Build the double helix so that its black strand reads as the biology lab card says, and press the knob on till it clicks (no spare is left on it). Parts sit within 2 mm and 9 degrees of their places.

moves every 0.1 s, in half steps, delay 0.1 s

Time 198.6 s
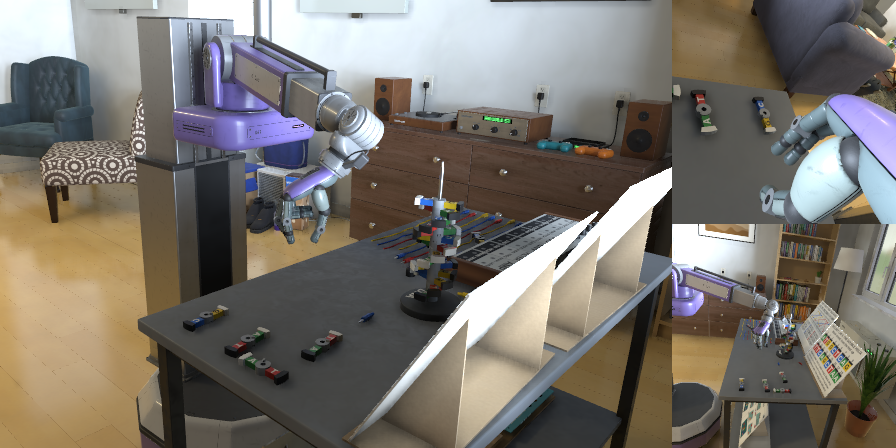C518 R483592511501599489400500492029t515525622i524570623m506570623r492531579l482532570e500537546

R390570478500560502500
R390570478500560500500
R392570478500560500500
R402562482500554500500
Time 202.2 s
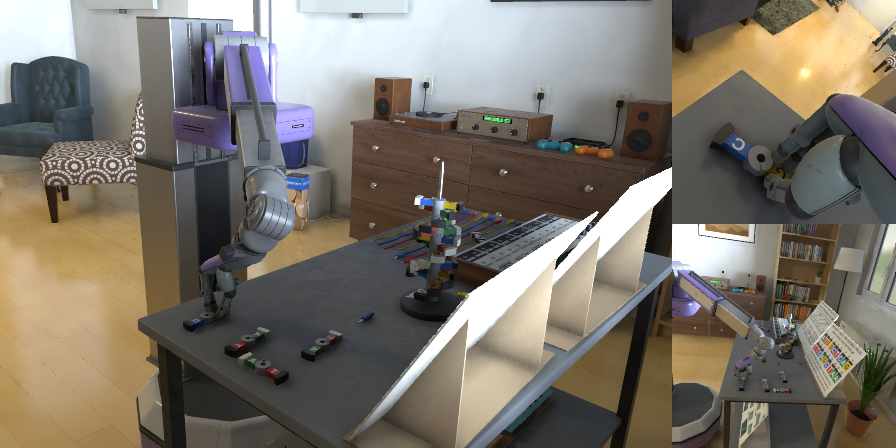C518 R446625502494599492422500562008t515536622i523560622m506558623r492529570l484530560e468566515

Rr500499496l500501499
R500498500
R500492500
R500478500r500500497l500501499
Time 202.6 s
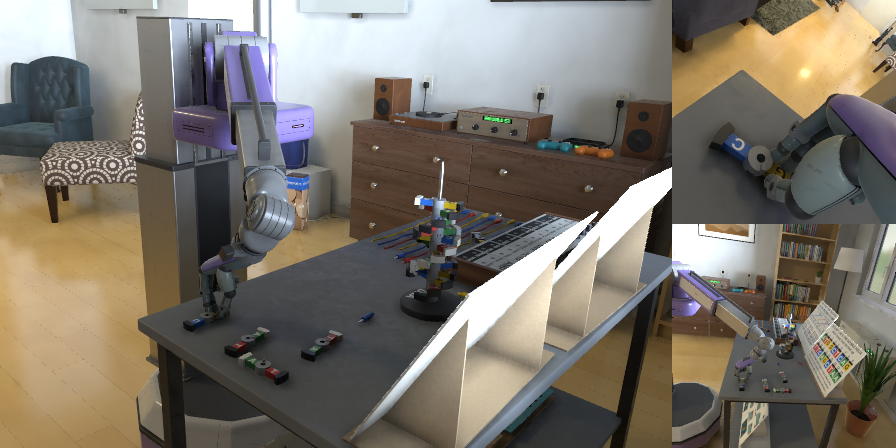C518 R446624502494599492422500562008t515536622i524560622m506558623r492528566l483531558e468566515

R500462502
R512450502500490500500
R536442504500472502500
R560434506500452502500
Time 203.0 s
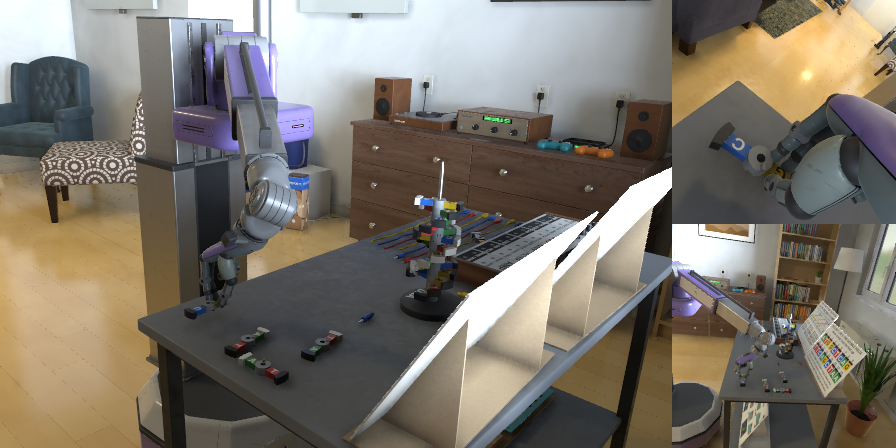C518 R447617502494599492419500559008t515536622i524560622m506558623r492528564l483531557e469561515

R578424506500440502500
R586420508500436500500
R588418508500434500500
R590416508500434500500
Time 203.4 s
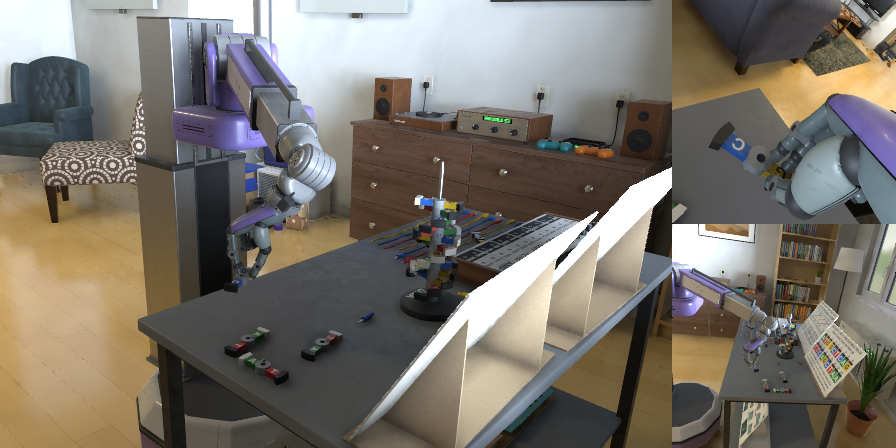C518 R462603503497599490403499523008t515536622i524560622m506558623r492528564l483531556e482549526

R592416506498434500500
R594416506498436500500
R592416506498436500500
R592416506500436500500
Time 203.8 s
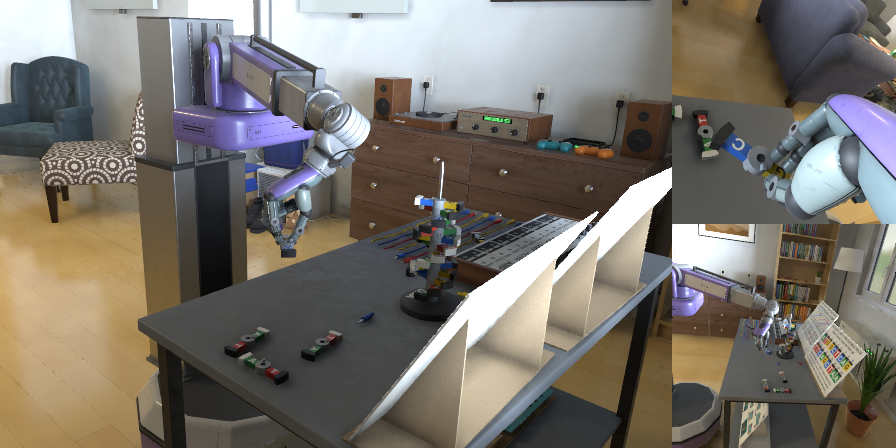C518 R481586505501599490402499479008t515536622i524560622m506558623r492528564l483531556e494535540

R592416506500438500500
R592416506498438500500
R592416506498436498500
R592418508498436498500
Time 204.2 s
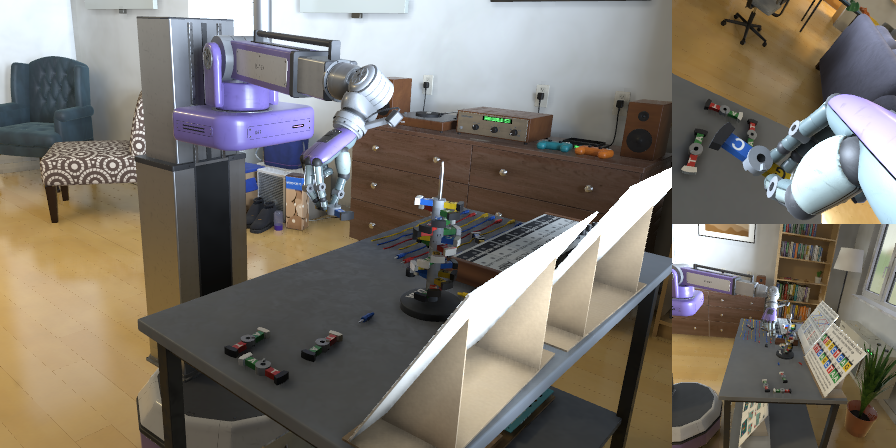C518 R499570506504599490420498440008t515536622i524560622m506558623r492528564l483531556e503522550

R592420508500434498500
R592426510500434498500
R596430512500432498500
R596440516498432498500
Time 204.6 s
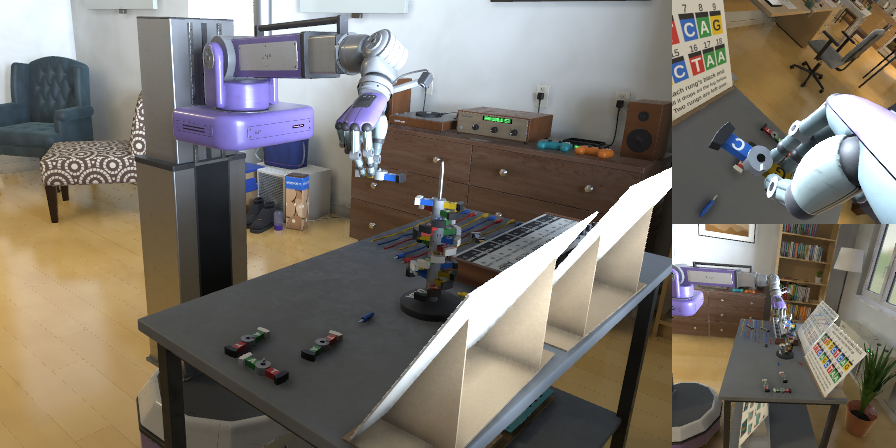C518 R518555508508599494454498411008t515536622i524560622m506558623r492528564l483531556e508509557

R596450520498430498500
R592462522500432498500
R582476522500438496500
R566488520500450496500
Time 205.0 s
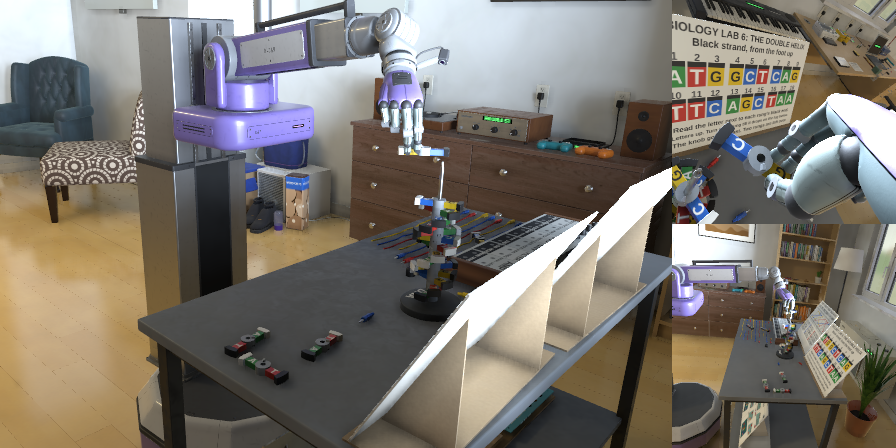C518 R536546512509600497498497400008t515536622i524560622m506558623r492528564l483531556e512501561

R546496516500464496500
R526500512500478498500
R510500506
Rt500518493i499494499m499488495r499501498
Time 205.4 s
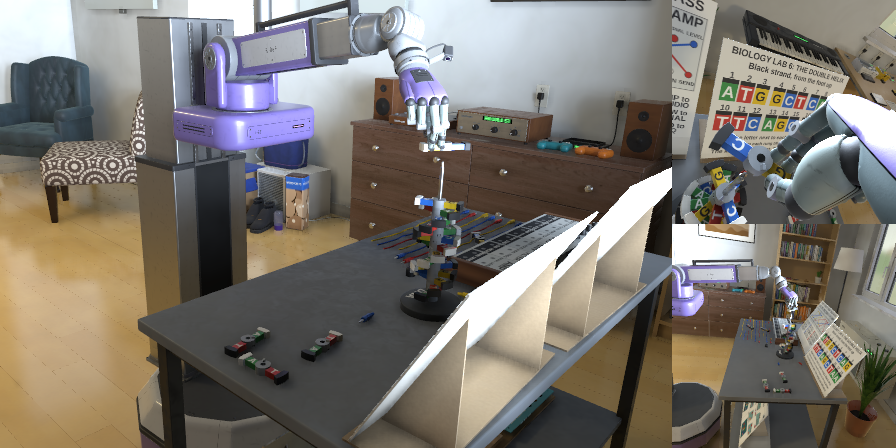C518 R545545516511599499520497402008t515536622i524560622m506558623r492528564l483531556e514500561

hold
hold
hold
hold
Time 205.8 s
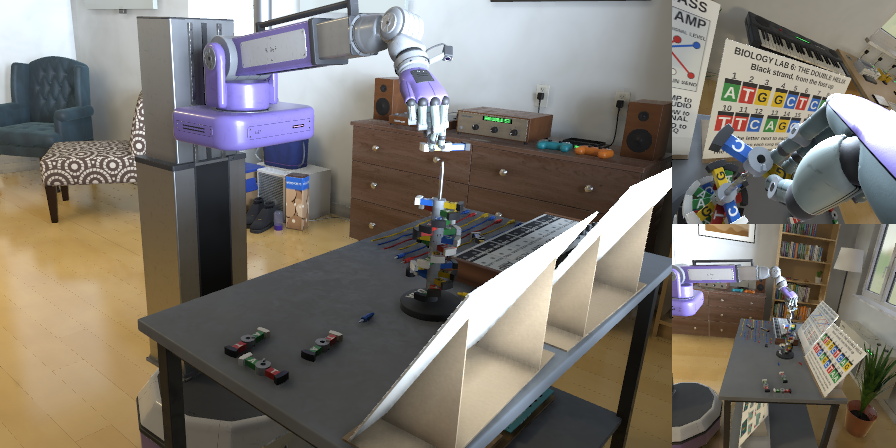C518 R545545516511599499521497402008t514536622i523560622m505558624r492528564l483531556e514500561

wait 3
R496516500502498502500
R496532500502498504500
R496536500
R498528502
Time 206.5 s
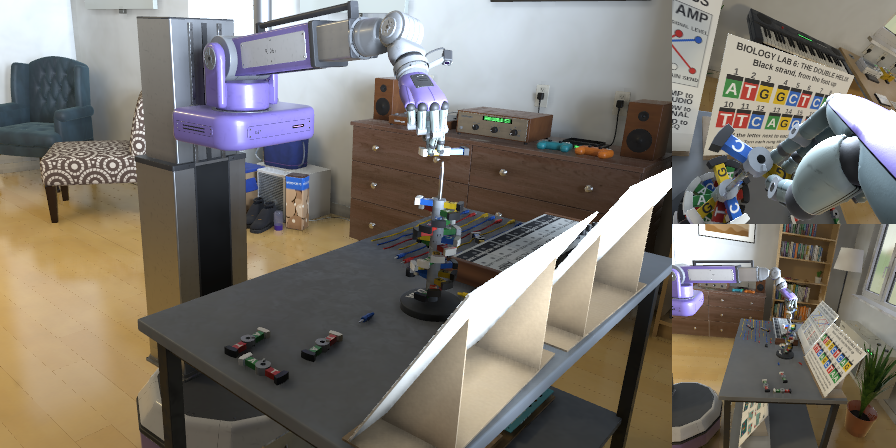C518 R545548516510600500521498402008t514536622i523560622m505558624r492528564l483531556e514502561

R498520502
R498512500
R498506500i500495499m500487494
R498502500
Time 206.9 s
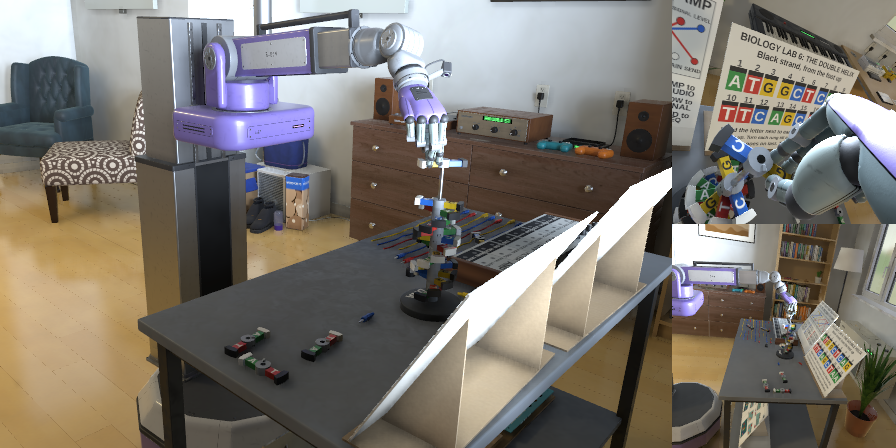C518 R545553516509600500521498402008t514536622i523560622m505558624r492528564l483531556e514506561

R500502502
R500502500
R500502500
R498502500
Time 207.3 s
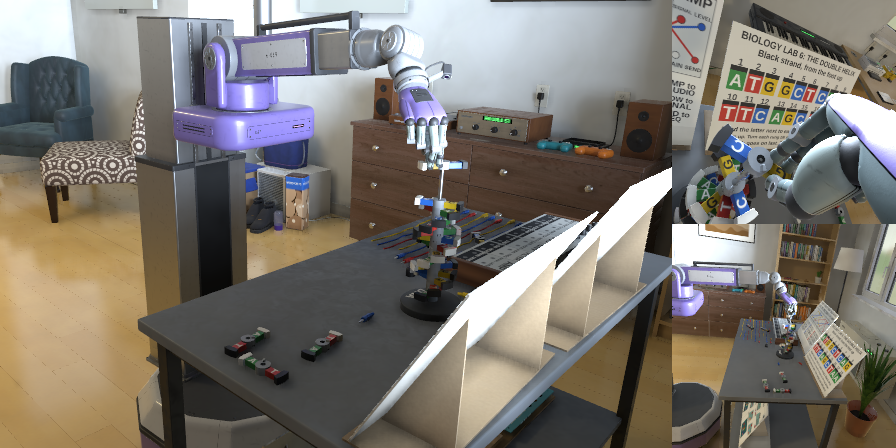C518 R545554516509600500521498402008t514536622i523559622m506558624r492528564l483531556e514507561

R498502502
hold
hold
hold
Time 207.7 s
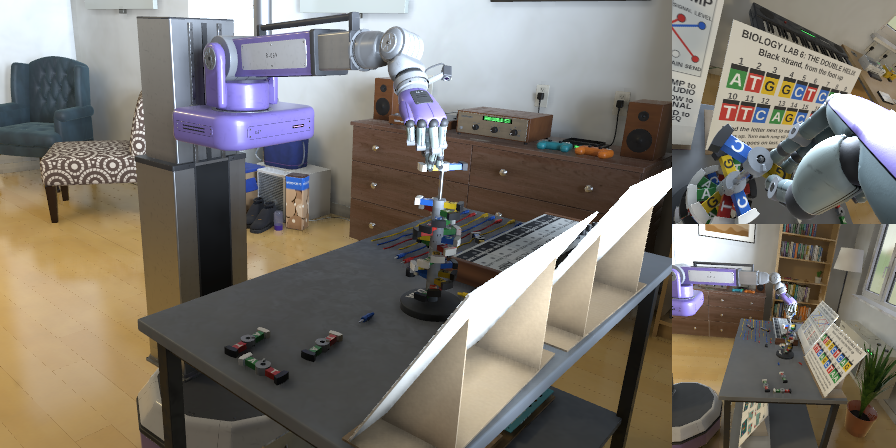C518 R545554516509600500521498402008t514536622i523559622m506558624r492528564l483531556e514507561

R498516500
R498536500
R498552500
R498556500
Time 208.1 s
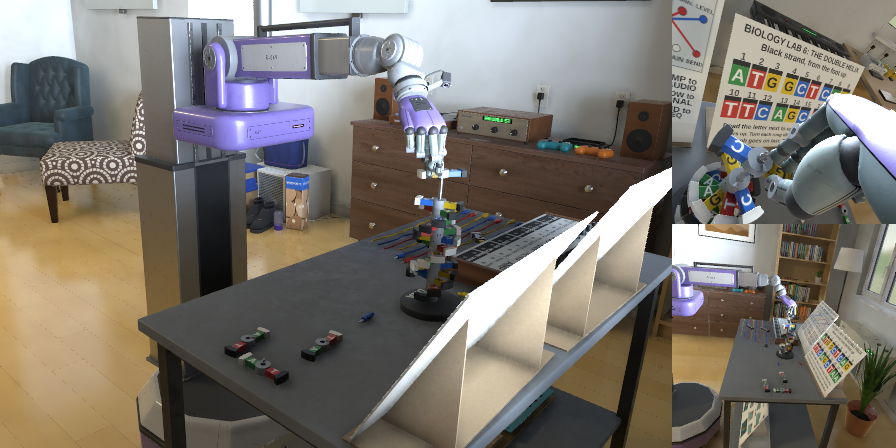C518 R545559516509600500521498402008t514536622i523559622m506558624r492528564l483531556e514510561

R498546500
R498532500
R498518500
R498510502
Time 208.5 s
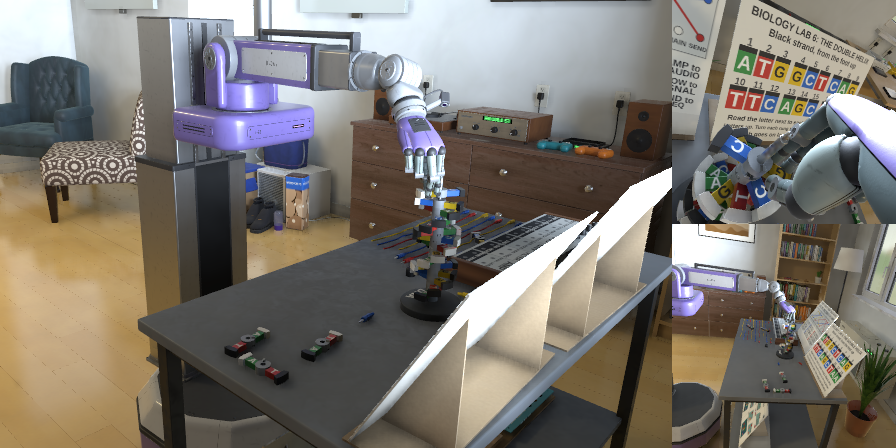C518 R545567516509600500521498402008t514536622i524559622m506558624r492528564l483531556e514517561

R498504502
hold
hold
Rt501514495i500497499m500490495
R500496500t500505499i500499500m500496499r500500499
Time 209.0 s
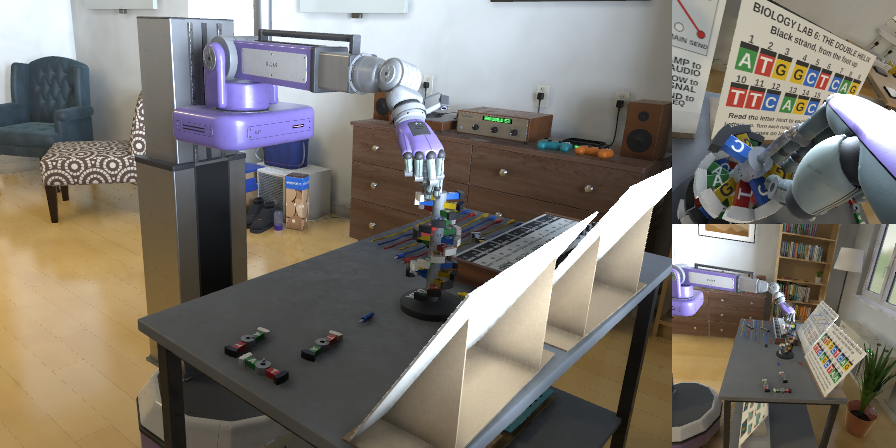C518 R545568516509600500521498402008t514536622i524559622m506558624r492528564l483531556e514519561

Rt500499500i500501500m499500500r500500501
Rm499501500r499500500
Rt500500499i500501500r500500499
R498496500t500500499i500501500m500501499r500500499
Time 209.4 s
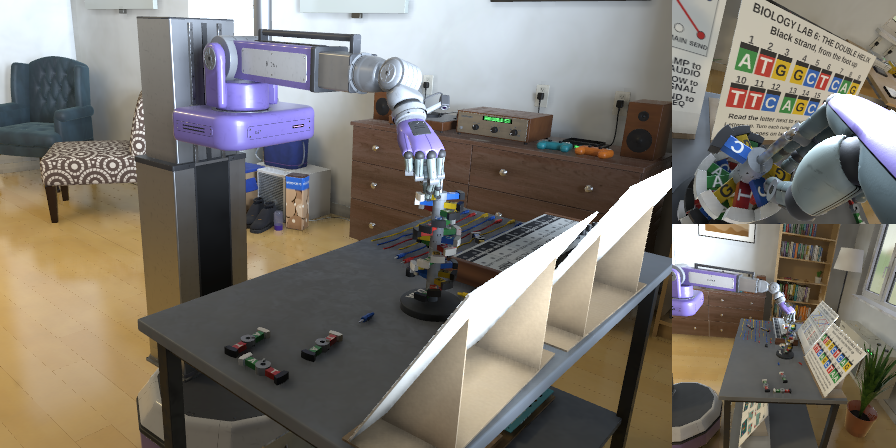C518 R545568516509600500521498402012t514533622i524561623m506560624r492528564l483531556e514519561

R496490500t500498499i500503500m500503499r500501500l500500501
R494482500t500494500i500508500m500509499r500500503l500500502
R488472498t501492500i500509500m500511499r500501506l500500508
R476470492500502500500t501494500i500505500m501507500l500500510
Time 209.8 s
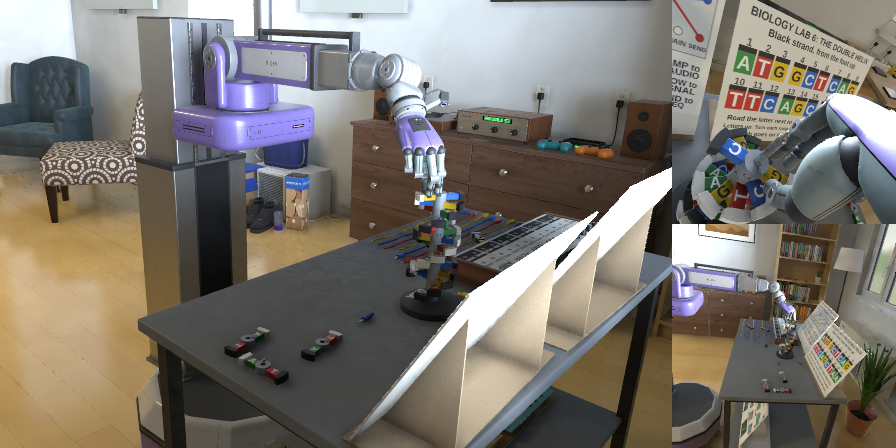C518 R544566516509600500521498402022t514530622i524567623m506566623r492529566l482531558e514517561

R448480476500512500500m501502500r499503506l500500505
R422498456502522500500r499502505l500500505
R404522440502530500500m500499500l500500504
R396544430500534500500r500501503l500501504
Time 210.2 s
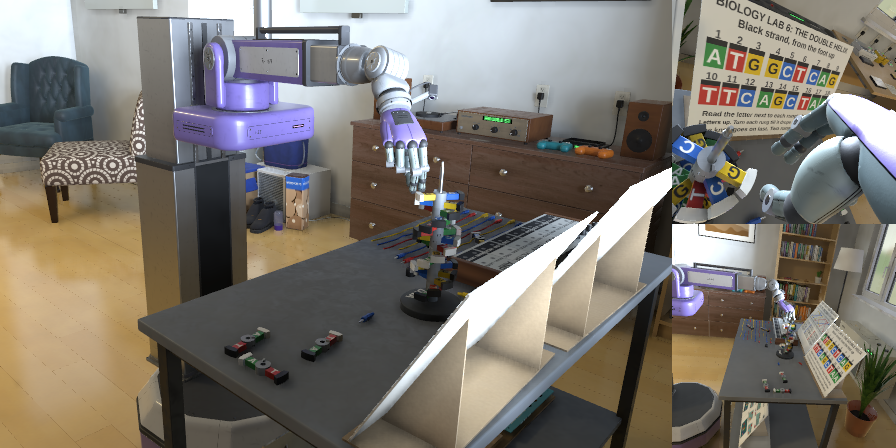C518 R534563510509600500512499401030t515525622i524570623m507570623r491531575l482531566e508514558

R394560428500536500500r500500502
R396572428500536500500l501501502
R400578430500534500500r500500501
R402582428500534502500l500501502
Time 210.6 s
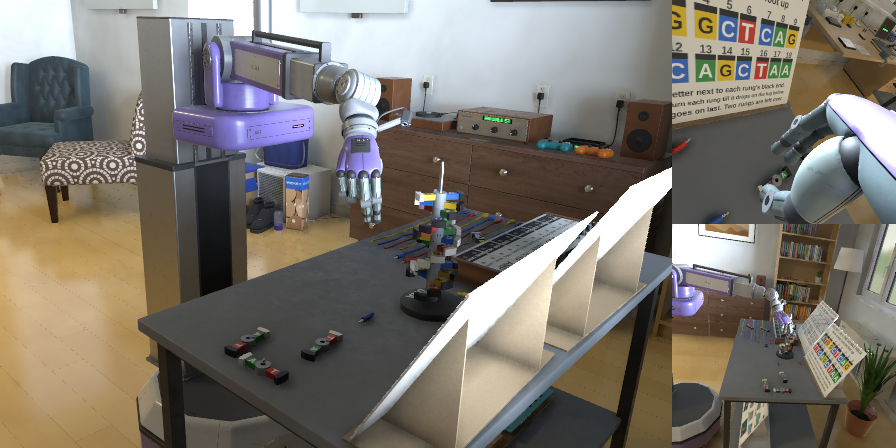C518 R514576495510599499489500401029t515525622i524570623m506570623r491531578l482532569e498523548

R404582430500534502500
R406582430498534502500
R406584430498534500500
R406584430500534500500
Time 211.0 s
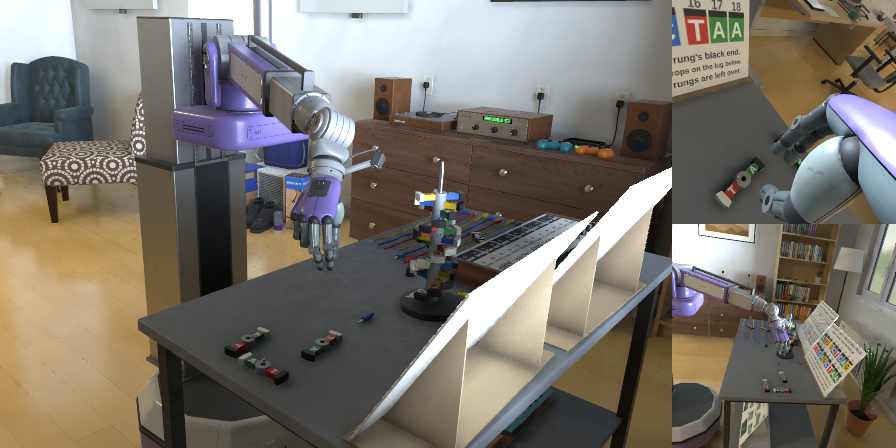C518 R496592481509599497467500406029t515525622i524570623m506570623r491532578l481532571e488536535

R406582430500534500500
R406582432498534500500
R416574438498532500500
R428564446500528502500
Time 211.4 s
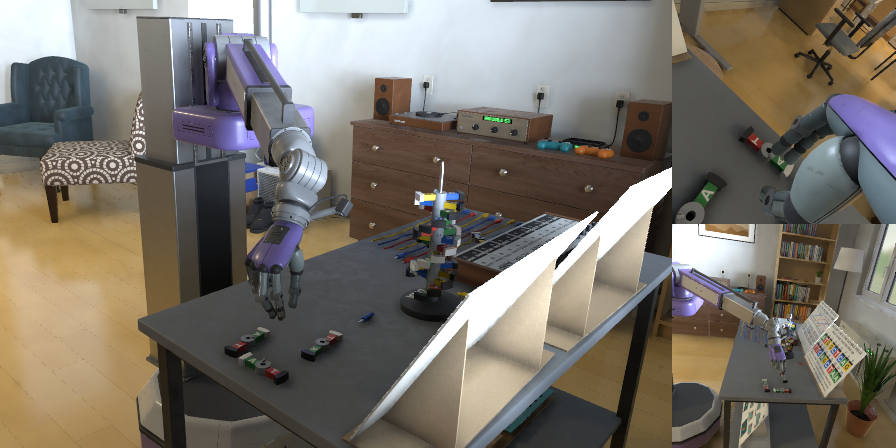C518 R478608468509599495447501415029t515525622i523570623m506570623r491532578l481532571e479550521

R446550460500522502500
R464534474498516502500
R482518488
hold
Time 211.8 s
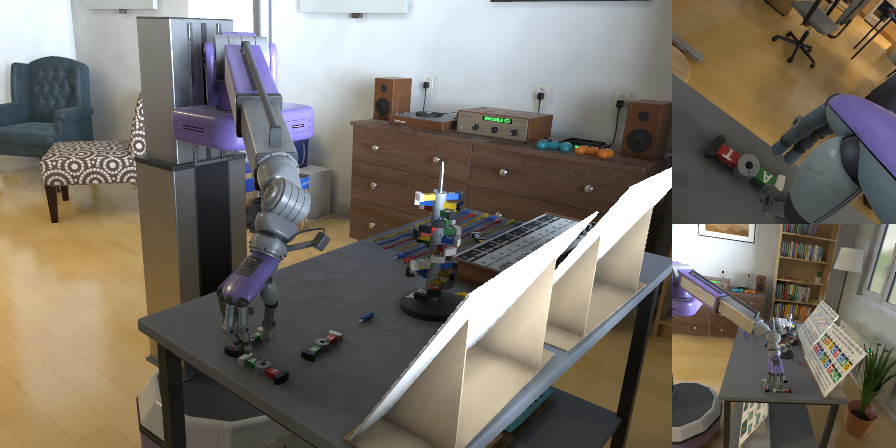C518 R468617460508599493435500424029t515525622i524570623m506570623r491532578l481532571e474560511

R500500500500500500500
R500498502
hold
R502508500t500503500i500498500m500497500
R506530498500502500500t500504500i500497500m500495500
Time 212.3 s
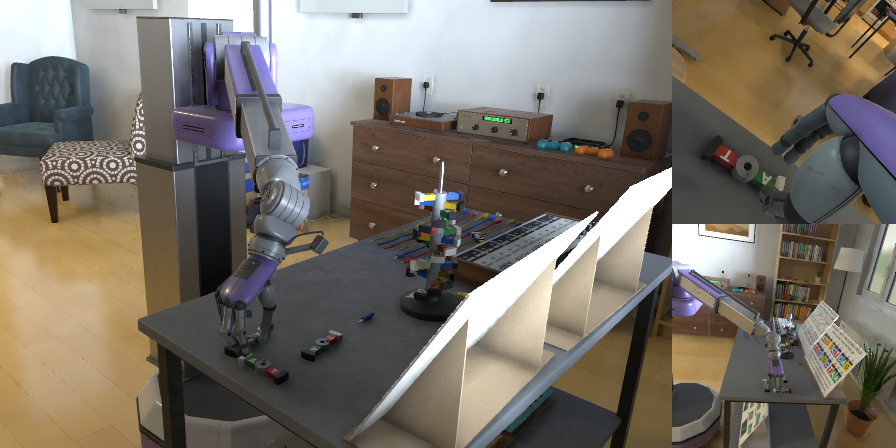C518 R468618460508599493435500424029t515525622i523570623m506570623r491532578l481532571e473561510

R506540498t500504500i500497500
R504534500t500504500i500496500m500495500
R500518502t500503500m500495500
Rt500503500i500496500m500495500
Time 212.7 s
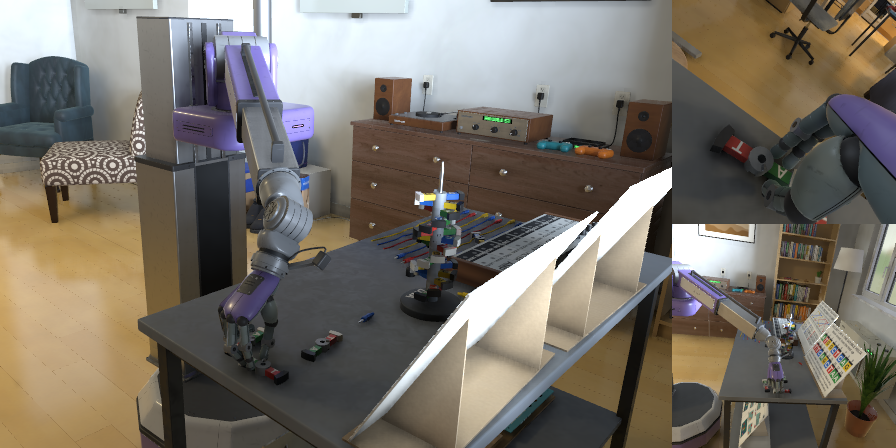C518 R469624459508599493435500424019t515530622i524565623m506563623r491532578l481532571e474566509

Rt500503500i500496500m500495500
Rt500504500i500496499m500495500
Rt500504500i500496499m500495500
Rt500499500i501500500m499500500
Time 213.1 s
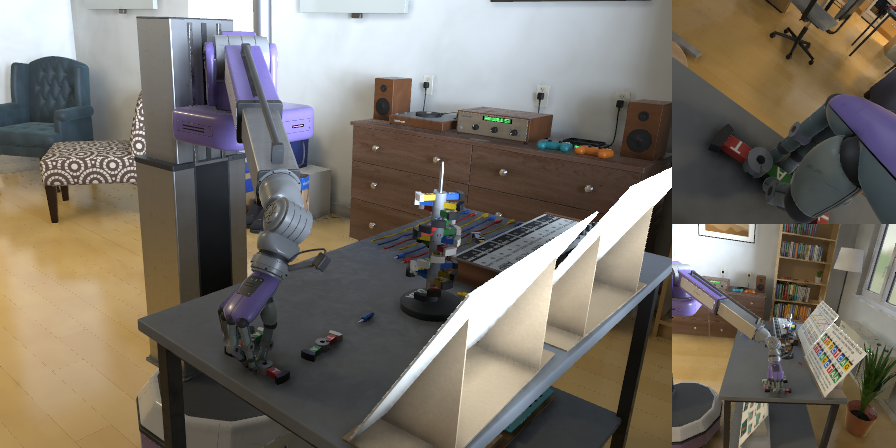C518 R469625459508599493435500424012t515533622i524561622m507558623r491532578l481532571e474567509

Rt500506498i499500500m499497498r500499498l501500499
Rt501514495i499496500m499494497r500499496l501499496
Rt502519493i499493498m500491496l502499496
Rt502516493i499492498r500499496l502499496
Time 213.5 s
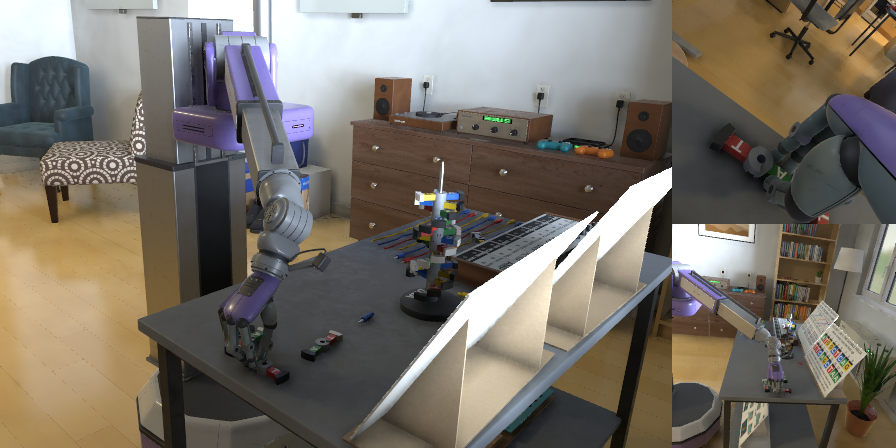C518 R469625459508599493435500424010t515535621i523561622m506558623r491531576l482532568e475567509

Rt502516494i499492498m499490496r500499496l502500496
Rt501516494r500499496l501500496
Rm499489495r500499496l501499496
Ri499494498r500499496l501499496
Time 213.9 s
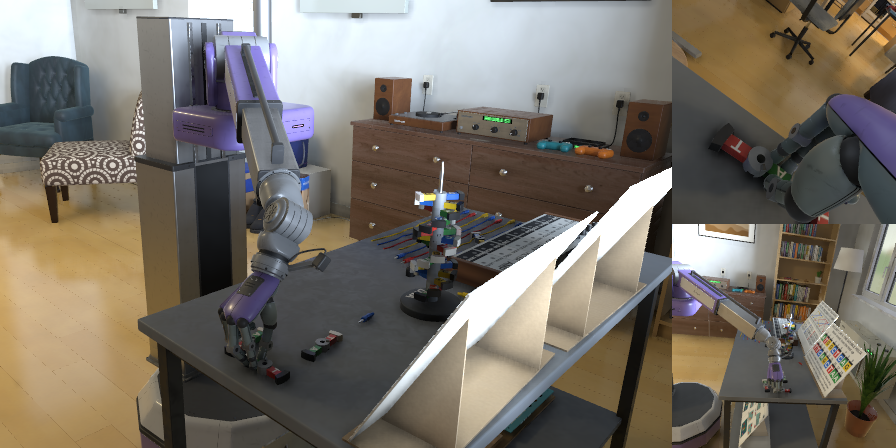C518 R469625459508599493435500424008t515535621i523559622m506558623r492530572l483531563e475567509

R500494502r500499496l501500496
R500486502r500499496
R500470500r500500496l500500498
R502454502500498500500r500500496l500500499
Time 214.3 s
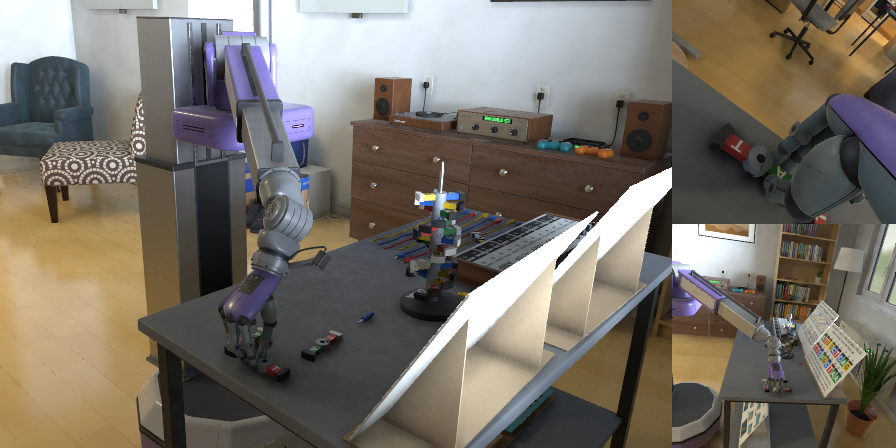C518 R469623460508599493435500424008t515535621i523559622m506557623r492529568l484531558e474566509

R520440514500486500500
R540432528500472500500
R560418540498462500500r500500497
R568410546498456500500
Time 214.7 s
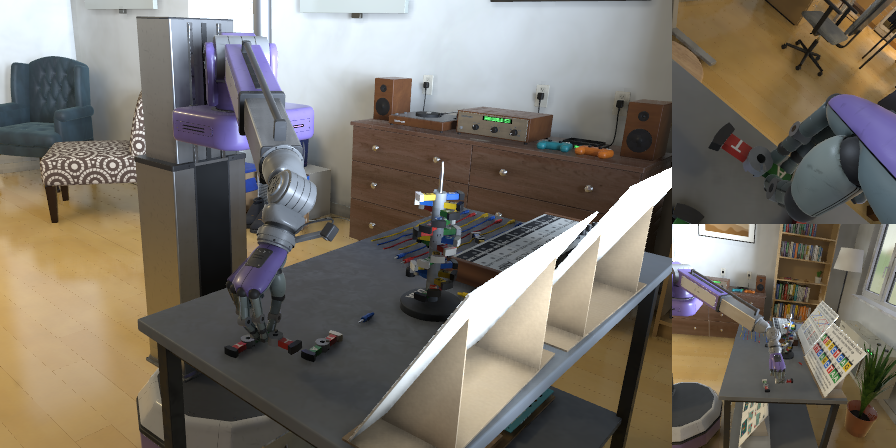C518 R474612463508599494444500417008t515535621i523559622m506558623r492529565l483531557e476557513

R574406550500454500500
R574404550500454500500
R576404550500454498500
R576404550500454498500
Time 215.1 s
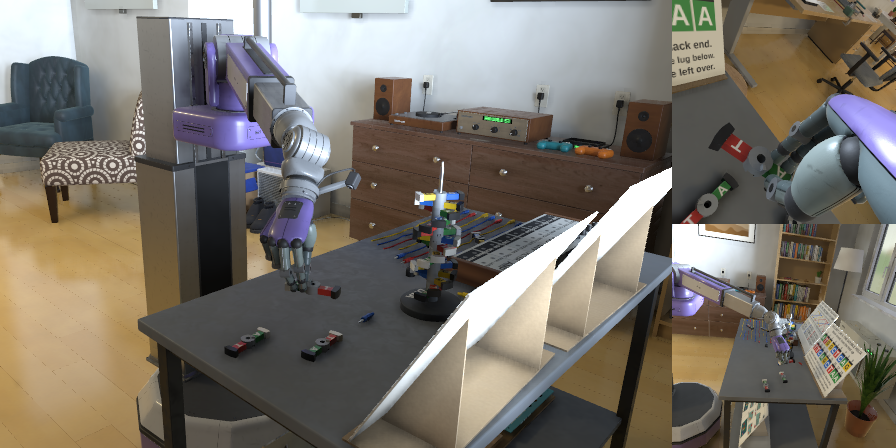C518 R488593472509600496471499404008t515535621i523559622m506558623r492529565l483531556e480542524

R576406550500454498500
R576404550500456498500
R576404550500456498500
R578404550500456498500
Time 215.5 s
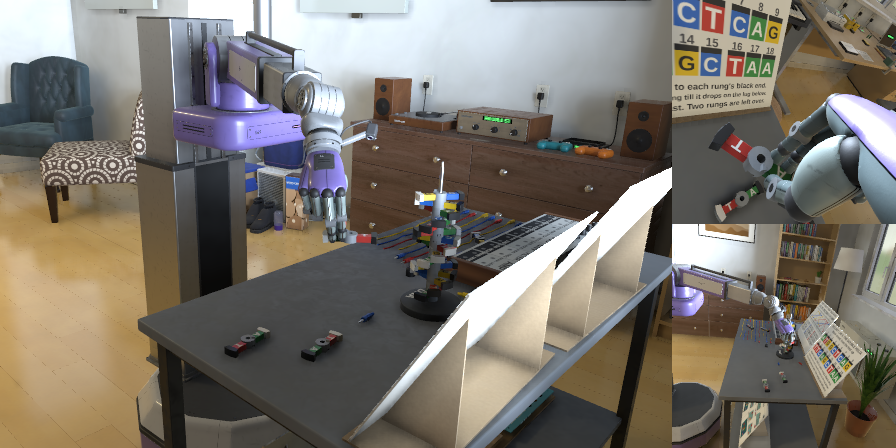C518 R503575482510599499501499400008t515535621i523559622m506557623r492529565l483531556e484526533

R578410552500454498500
R580412552500454498500
R582416554500452498500
R586422556500452498500
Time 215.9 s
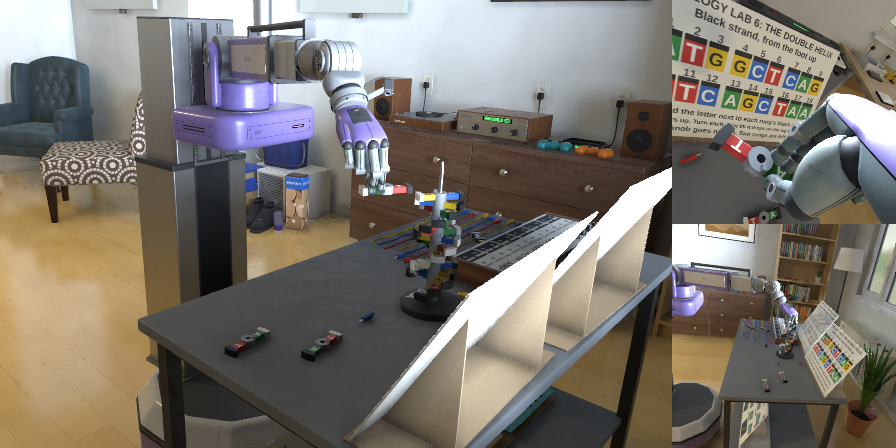C518 R518558493510599501531498405008t515535621i523559622m506557623r492529565l483531556e490512539

R590432562500450498500t500516494
R592446564502450498500
R588464560502454498500
R578482552502458498500
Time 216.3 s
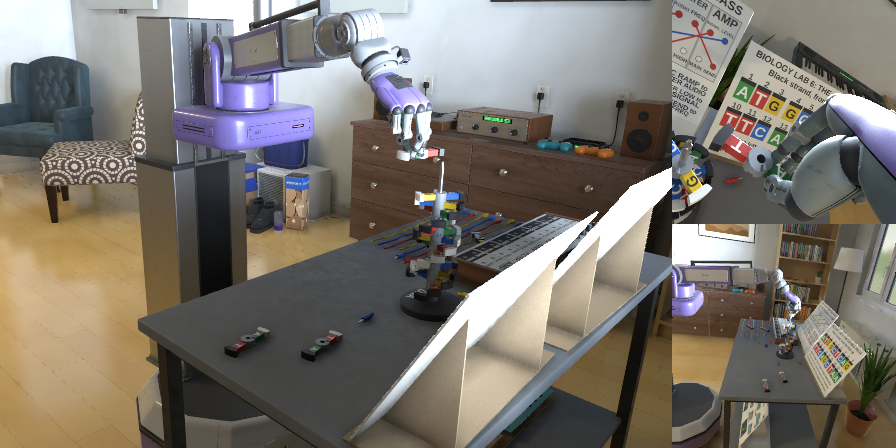C518 R536546505509599504560498420008t515535621i523559622m506558623r492529565l483531556e498501544

R560494542500468498500
R540500528500480498500
R522502516502490498500
hold
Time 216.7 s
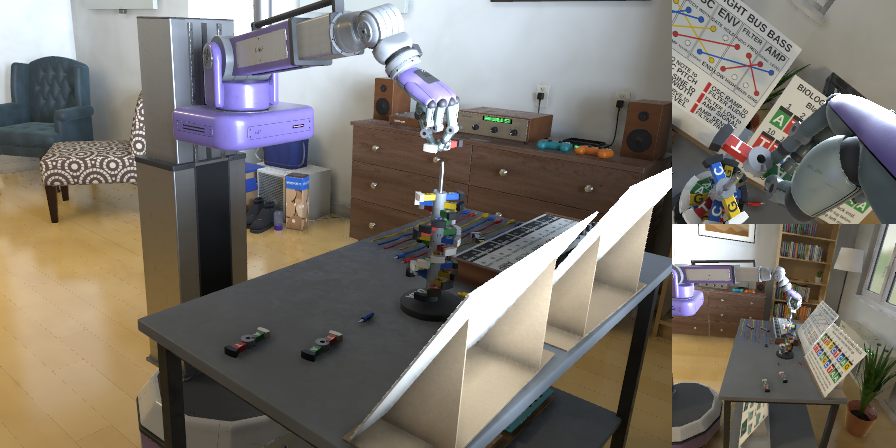C518 R547544512509599506574497433008t515535621i523559622m506558623r492529565l483531556e505499546

hold
hold
R496516500498498500500
R494534502
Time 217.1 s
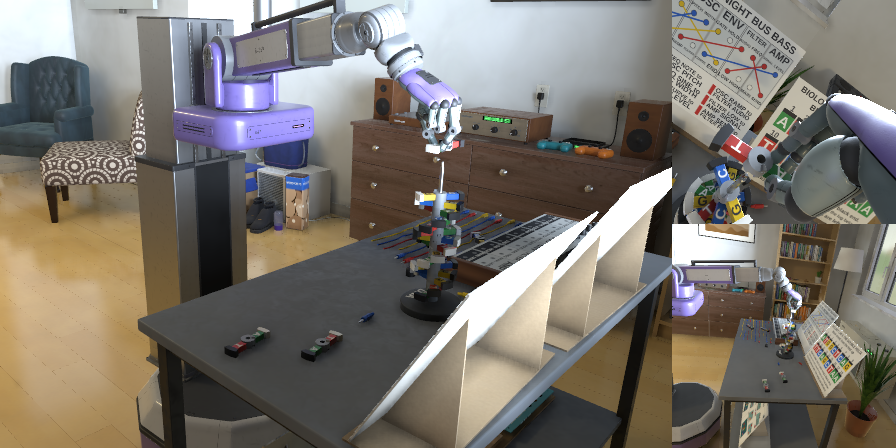C518 R547545513509599506575497434008t515535621i523559622m506558623r492529565l483531556e506499546

R494538502498498500500
R496532502
R498520500
R498512500
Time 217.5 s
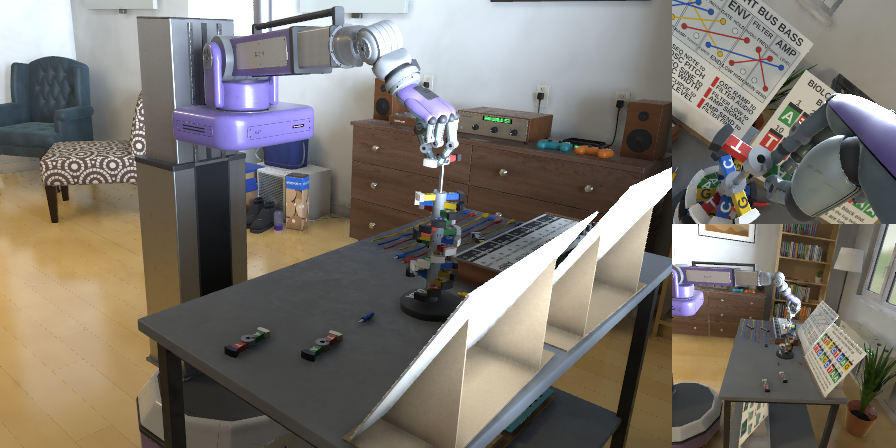C518 R546552513509599505576497435008t515535621i523559622m506558623r492529565l483531556e505505547

R498506500
Rt500516494i500495499m499489495
R500502502
hold
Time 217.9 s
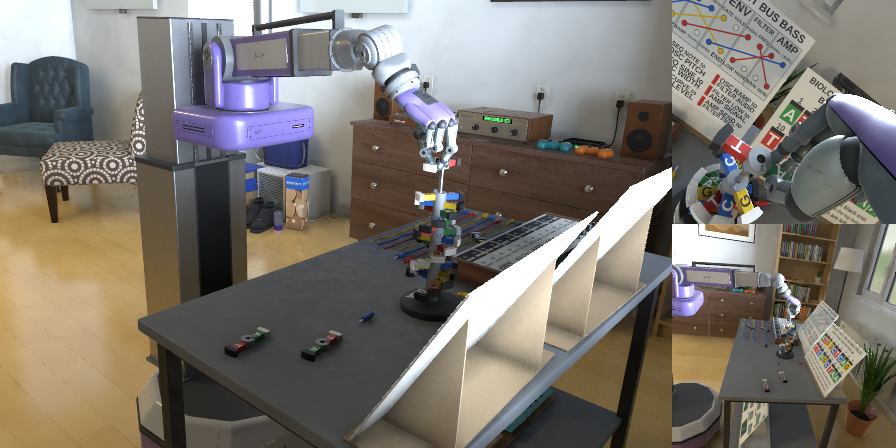C518 R546553513509599505576497435008t515535621i523559622m506558623r492529565l483531556e505507547

R500502502t499511496i500498499m500491496
R498502500
R498502500
hold
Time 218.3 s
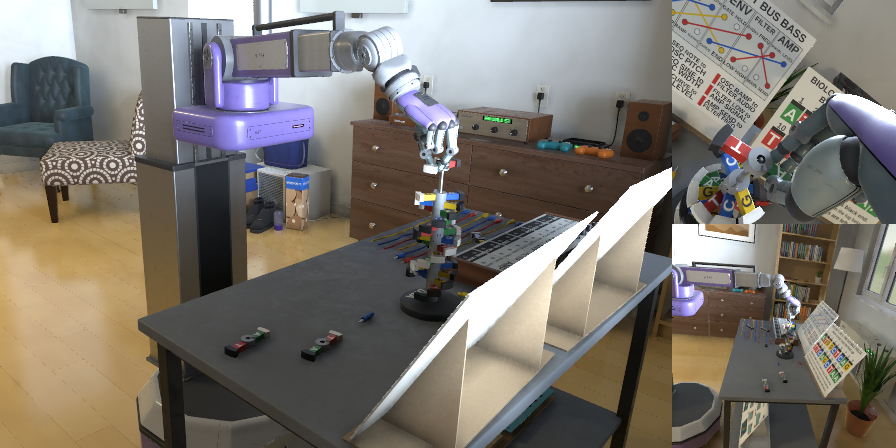C518 R547554513509599505575497435009t515535621i523560622m507558623r492529565l483531556e505507547

hold
hold
R498512502
R498526500
R498538500
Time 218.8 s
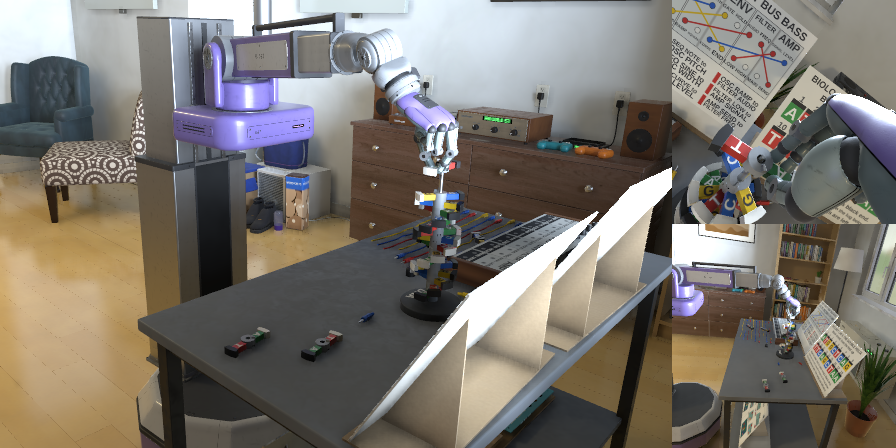C518 R547556513509599505575497434009t515535621i523560622m507558623r492529565l483531556e505508547

R498542500
R498534502
R498524502
R500514500
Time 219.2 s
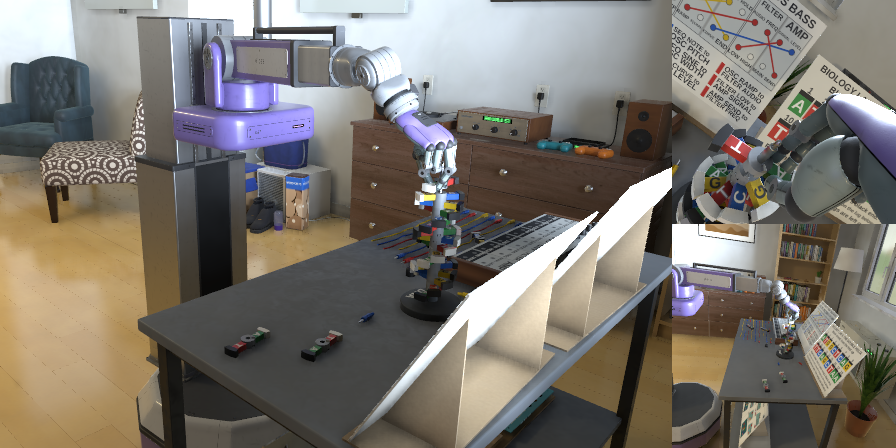C518 R547563513509599505576497435009t515535621i523560622m507558623r492529565l483531556e505514547

R500508500
hold
R498500502
hold
hold
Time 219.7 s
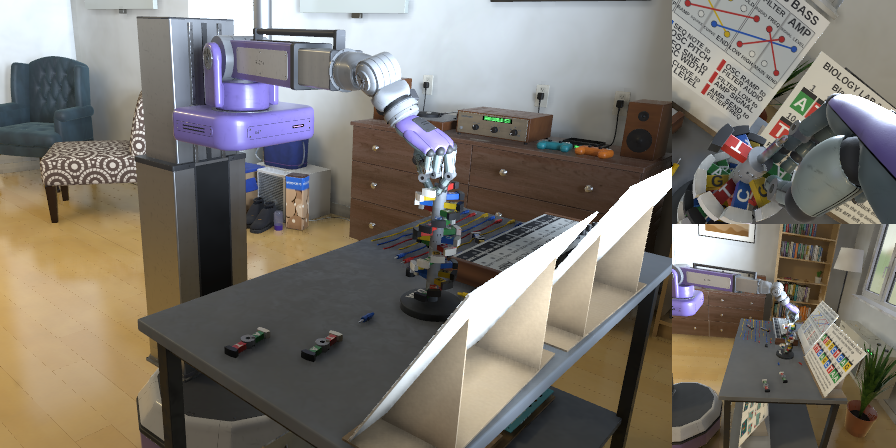C518 R547565513509599505576497435009t515535621i523560622m507558623r492529565l483531556e505516547

hold
Rt500505498i500499500m499495498r500500499
R498496500t500500501i500501500m500499500r500500499l500500499
Rt500499500m500501500r499500500l500500499
Ri500501500r499500500l500500501
Rt500500499i500501500m500501499r501500500l500500501
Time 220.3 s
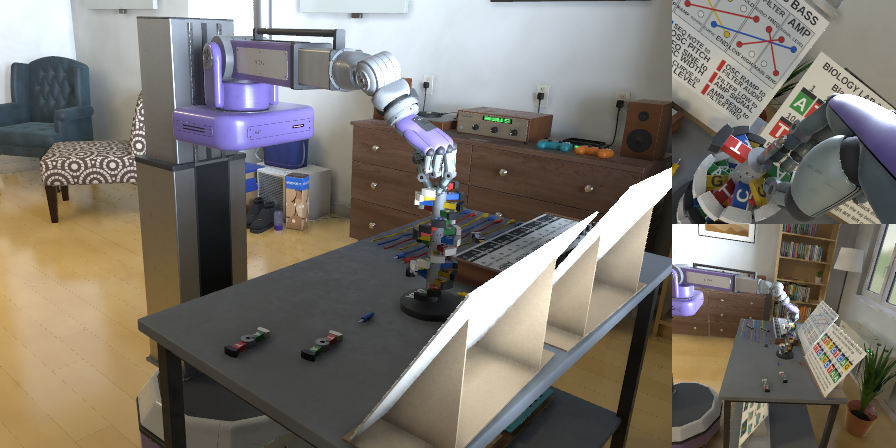C518 R547565513509599505576497435012t515533622i523561622m507559624r492528565l483531555e505516547

R498496500t500499500i500501500m500501500r501500500
R498490500t500495500i500505500m500505500l500500501
R496482498t500493500i500509501m500510500r499501506l500500506
R492472492i500508501l500499507
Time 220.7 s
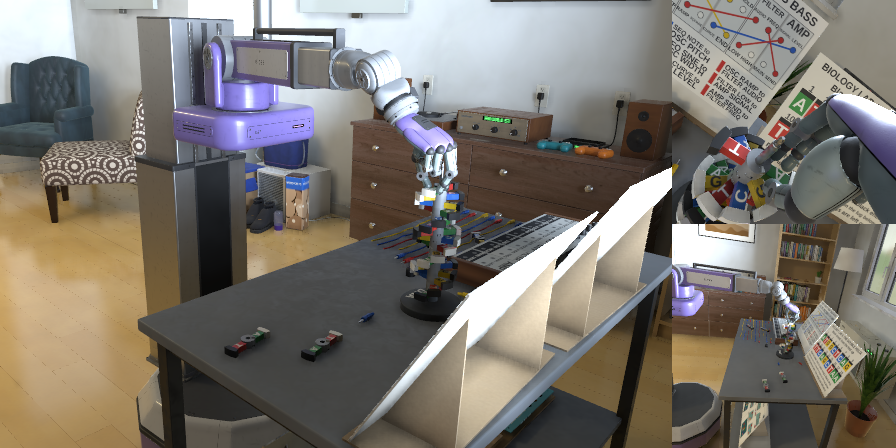C518 R547564513509599505576497435019t515530622i523565622m507563623r493528565l483531557e505516547

R482466490500496500500l500501507
R456464504500484500500r500501503l500501504
R432466528500470500500i500499500r500501503
R422478560500454500500r500501503l500501502
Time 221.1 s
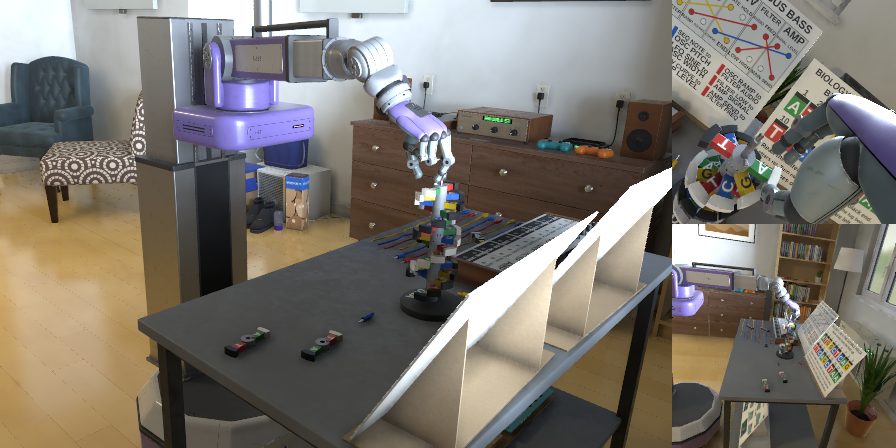C518 R541558512508599506580497440030t515526622i524571623m507570623r492530573l482531564e502511545

R432496586502444502500r500501503l500501502
R456516604502436502500r500501504l500501506
R478532612502434502500
R499546616502434500500l500501502
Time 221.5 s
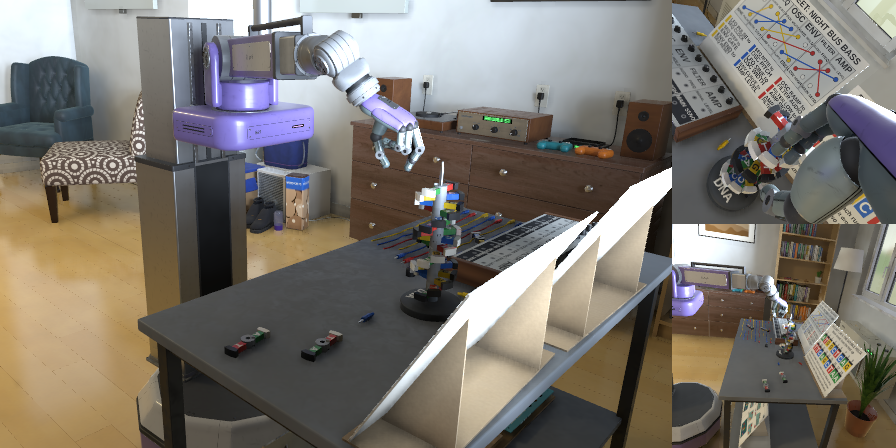C518 R530558529505600508596497473029t515525622i523570623m507570623r492531577l482532569e489510550

R513554614502438500500l500500501
R525558614502438502500l500500501
R532558612502438502500
R538560610502438502500
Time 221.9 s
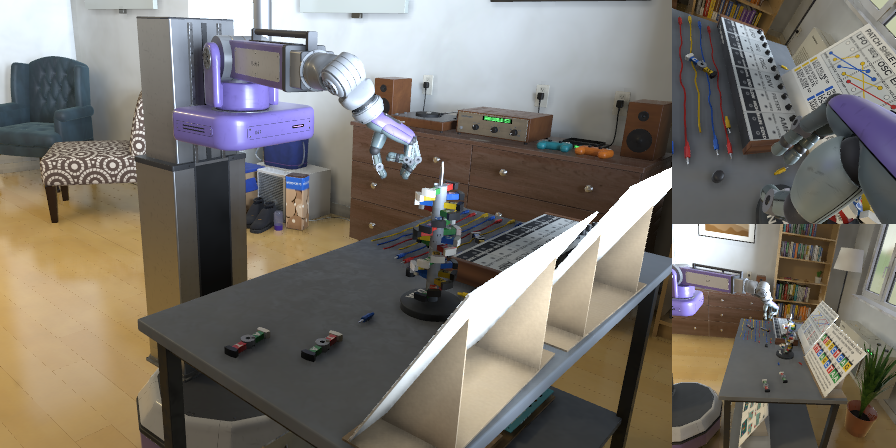C518 R532568551501600509599498515029t515525622i523570623m507570623r492531578l482532570e491518559

R540560606502438500500
R544560604502436500500
R546560602502436500500
R548558602502434502500
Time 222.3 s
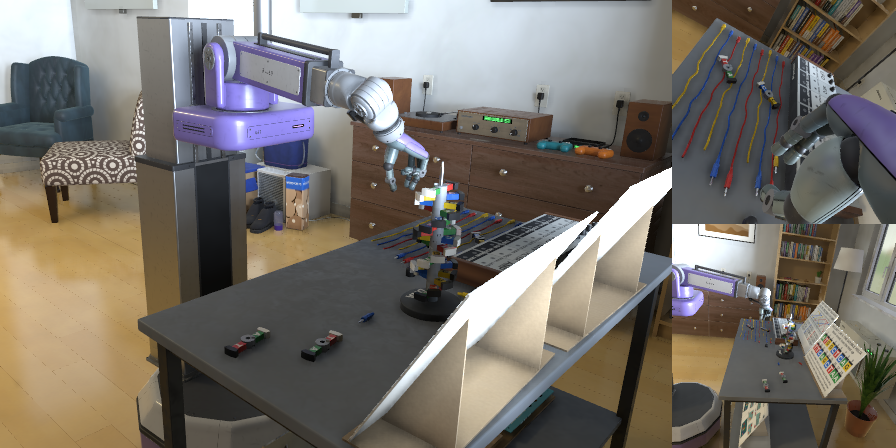C518 R540580572496600508584499554029t515525622i523570623m507570623r492531578l482532570e503527568

R548556600502434502500
R548556598502432500500
R548554596502432500500
R550552594500432500500
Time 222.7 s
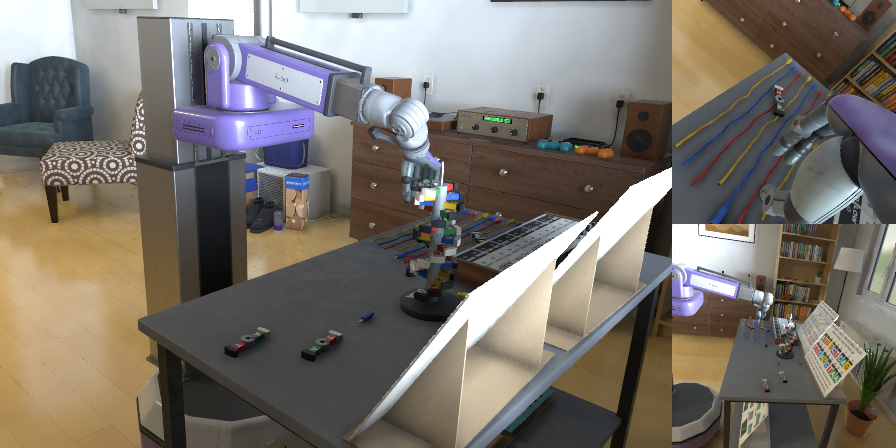C518 R549591591492599506552499585029t515525622i523570623m507570623r492531578l482532570e520536577

R550550594500430500500
R548546590500428500500
R546544586502426500500
R546542584502426500500
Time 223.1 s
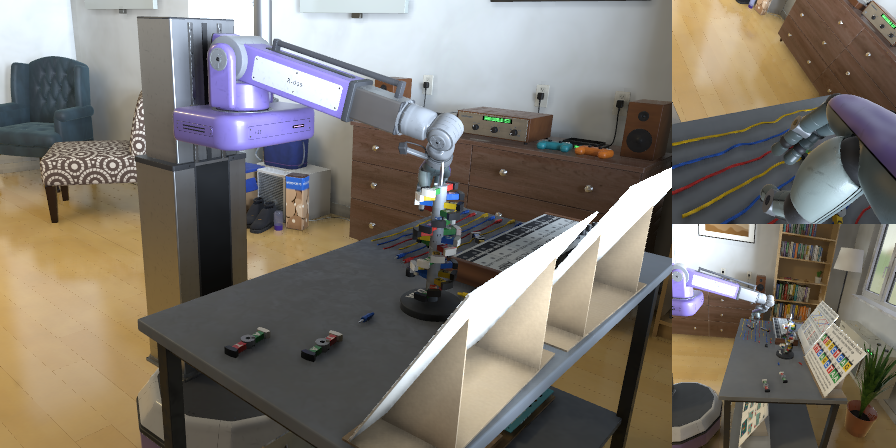C518 R558601609490599501507500600029t515525622i523570623m507570623r492531578l482532570e541545590

R544538582500426500500
R542534580500426500500
R540530578500426500500
R540528574500424500500
